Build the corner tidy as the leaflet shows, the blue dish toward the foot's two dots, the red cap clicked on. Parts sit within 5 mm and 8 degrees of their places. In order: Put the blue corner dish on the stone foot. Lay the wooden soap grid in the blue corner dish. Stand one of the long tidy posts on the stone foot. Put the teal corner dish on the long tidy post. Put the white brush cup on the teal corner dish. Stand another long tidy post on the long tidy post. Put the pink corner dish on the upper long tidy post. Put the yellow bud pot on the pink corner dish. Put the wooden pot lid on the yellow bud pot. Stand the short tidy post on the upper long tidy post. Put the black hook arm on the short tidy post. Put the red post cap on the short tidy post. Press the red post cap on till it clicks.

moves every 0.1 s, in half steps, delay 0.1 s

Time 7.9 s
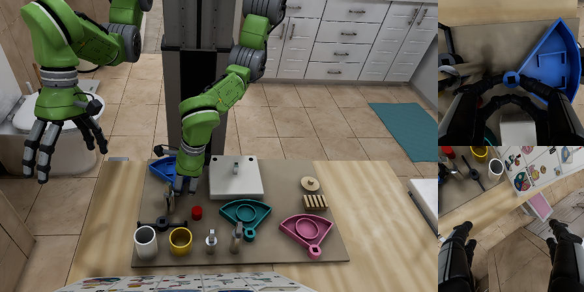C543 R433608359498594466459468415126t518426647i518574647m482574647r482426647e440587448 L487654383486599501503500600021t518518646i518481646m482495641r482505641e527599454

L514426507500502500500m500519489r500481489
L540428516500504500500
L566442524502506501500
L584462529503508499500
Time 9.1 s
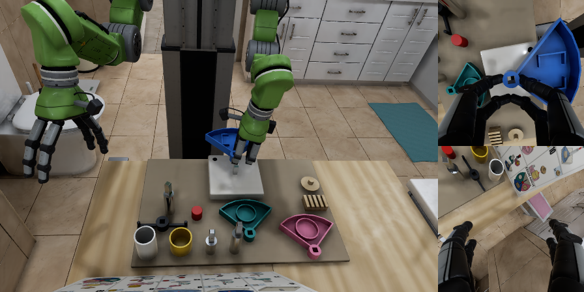C543 R433608359498594466459468415126t518426647i518574647m482574647r482426647e440587448 L527639397486599502514500599021t518518646i518481646m482495641r482505641e540601469

L507508505501502498500
hold
hold
hold
hold
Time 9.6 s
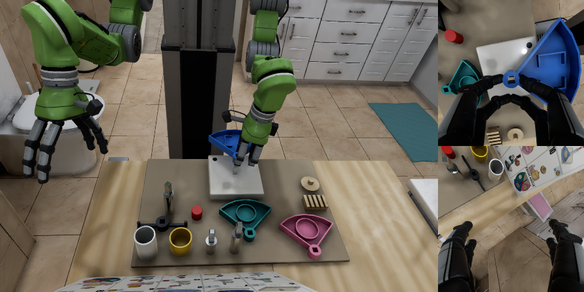C543 R433608359498594466459468415126t518426647i518574647m482574647r482426647e440587448 L527640397486599502514500599021t518518646i518481646m482495641r482505641e540601469

hold
L499500502
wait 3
L499504502503494502500
L498508503505490503500
L501508503
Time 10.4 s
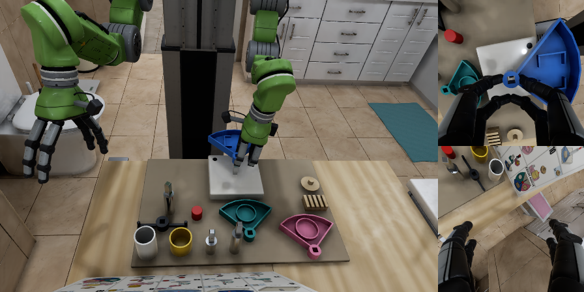C543 R433608359498594466459468415126t518426647i518574647m482574647r482426647e440587448 L527641397485599504511498599021t518518646i518481646m482495641r482505641e540601469

L501508503
L501508503
L499508502499500502500
L502516501
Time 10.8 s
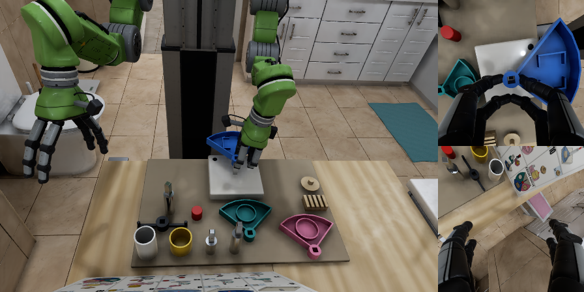C543 R433608359498594466459468415126t518426647i518574647m482574647r482426647e440587448 L527643397485599504510498599021t518518646i518481646m482495641r482505641e540602469

L502526501
L499532502
L499532502
L499526502
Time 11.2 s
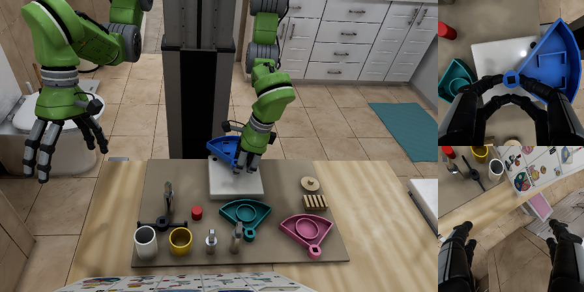C543 R433608359498594466459468415126t518426647i518574647m482574647r482426647e440587448 L527649397484599504510498599021t518518646i518481646m482495641r482505641e540603470

L499520502
L499510502
hold
hold
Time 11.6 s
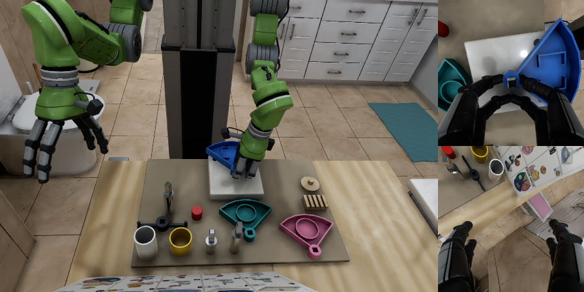C543 R433608359498594466459468415126t518426647i518574647m482574647r482426647e440587448 L527652397484599503510498599022t518519646i518481646m482494642r482506642e540604471

Lt500487495i500518493m500510495r500490495
Lt500501500i500501500m500501500r500499500
Li500499500m500499500r500501500
Lt500501500i500499500m500499500r500501500
L501500503t500501500i500498500m500498500r500502500
Lt500502500i500498500m500498500r500502500
Lt500507500i500492500m500487502r500513502
Lm500485503r500515503
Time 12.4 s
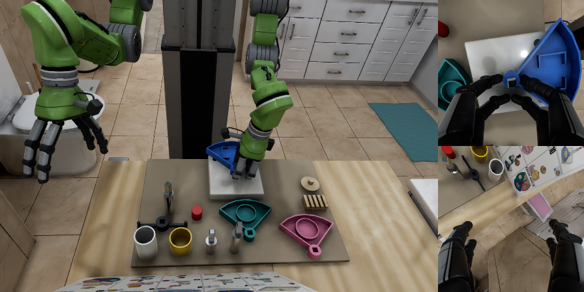C543 R433608359498594466459468415126t518426647i518574647m482574647r482426647e440587448 L527652397484599504510498599030t518523646i518477646m482490643r482510643e540604471

Lt500504500i500496500m500485503r500515503
Lm500490502r500510502
Lm500494502r500506502
hold
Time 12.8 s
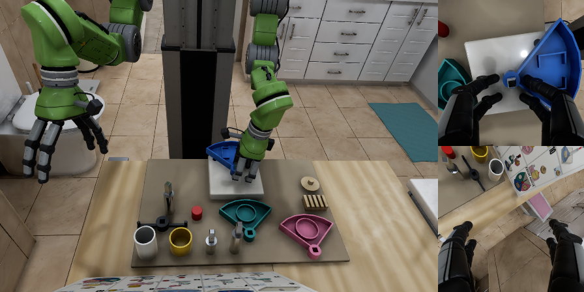C543 R433608359498594466459468415126t518426647i518574647m482574647r482426647e440587448 L527652397484599504510498599038t518528646i518473646m482476646r482525646e540604471

Lm500496501r500503501
Lm500496501
Lm500495501
L499488502t500505500i500494500m500488501r500508500
L499466502t500511500i500489500m500480501r500516500
L506450499498504499500t500516500i500484500m500481500r500518500
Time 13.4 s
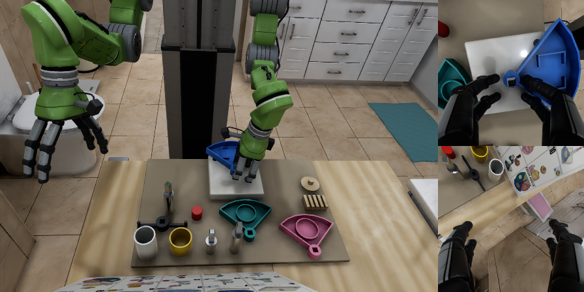C543 R433608359498594466459468415126t518426647i518574647m482574647r482426647e440587447 L527650397484599504510498599043t518530646i518471646m482469647r482530647e540603470

L516448494494514498500m500489500r500512500
L530462489492524497500m500497499
L540478484488530496500r500501500
L545490480486534495500m500501500
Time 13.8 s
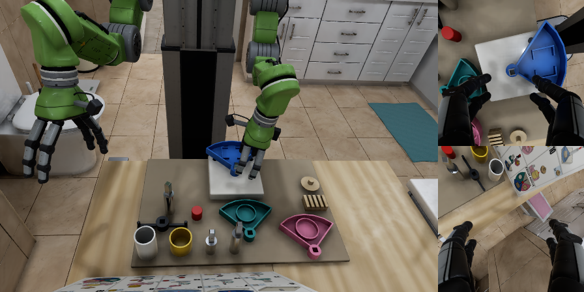C543 R433608359498594466459468415126t518426647i518574647m482574647r482426647e440587448 L531641395486599501522503597070t518544646i518457646m482456647r482544647e541602468

L548496480487536494500
L548496480487536494500
L547498481486534493500
L547500484487534491500
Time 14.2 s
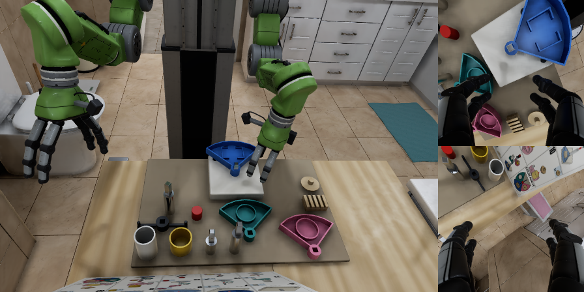C543 R433608359498594466459468415126t518426647i518574647m482574647r482426647e440587448 L543640389489599493550512586071t518544646i518457646m482456647r482544647e543603467

L549500482487536491500
L547500481487536491500
L547502481488536489500
L547502481488534489500
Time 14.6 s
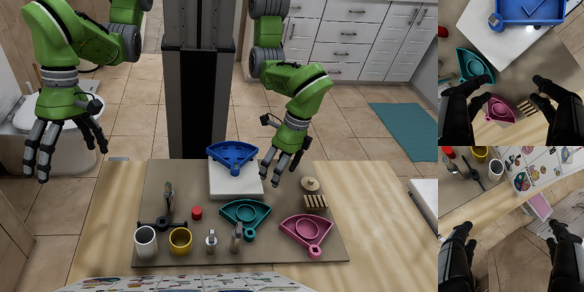C543 R433608359498594466459468415126t518426647i518574647m482574647r482426647e440587448 L552641385492599487569515571071t518544646i518457646m482456647r482544647e544604465

L547502481488534489500
L545504480488536489500
L545504480489536488500
L546506483490534486500
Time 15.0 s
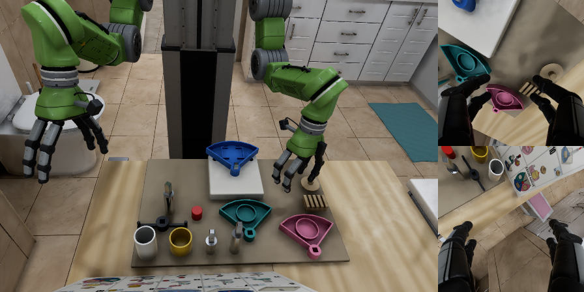C543 R433608359498594466459468415126t518426647i518574647m482574647r482426647e440587448 L562642380495598480586514549071t518544646i518457646m482456647r482544647e547604464

L546508483489534485500
L546510483489534485500
L544512482490534486500
L537514484492530487500
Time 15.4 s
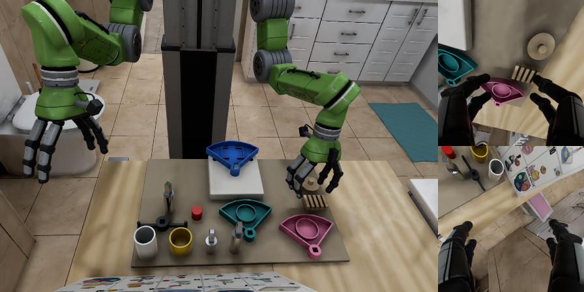C543 R433608359498594466459468415126t518426647i518574647m482574647r482426647e440587448 L572644376499597474597507524071t518544646i518457646m482456647r482544647e549604462

L527516489492522490500
L516512494494516491500
L507510500496510495500
L501506503497506498500
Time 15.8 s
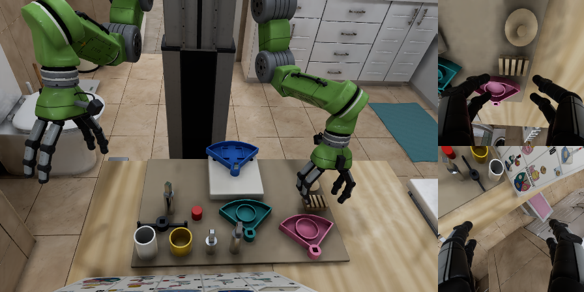C543 R433608359498594466459468415126t518426647i518574647m482574647r482426647e440587448 L578647373501595470600501508071t518544646i518457646m482456647r482544647e549604463

L501502503
hold
hold
hold
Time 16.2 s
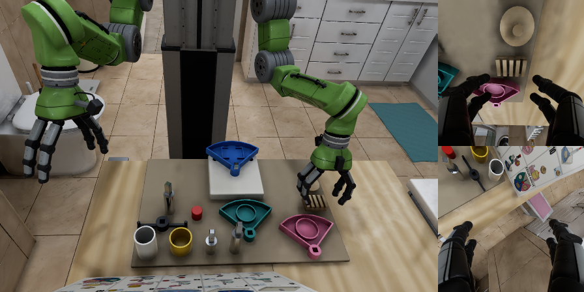C543 R433608359498594466459468415126t518426647i518574647m482574647r482426647e440587448 L578648373501595469600501506071t518544646i518457646m482456647r482544647e549604463

hold
hold
L499496502
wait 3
L499514502501500498500
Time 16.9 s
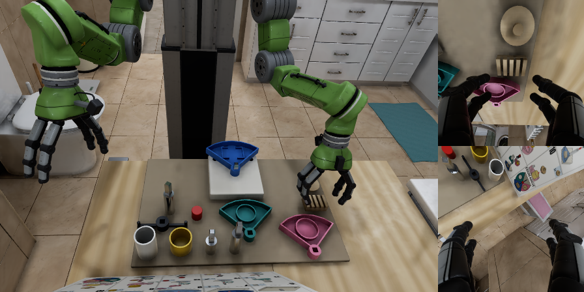C543 R433608359498594466459468415126t518426647i518574647m482574647r482426647e440587448 L578648373501595469600501506071t518544646i518457646m482456647r482544647e549604463

L497530501
L497534501
L501532503
L501524503
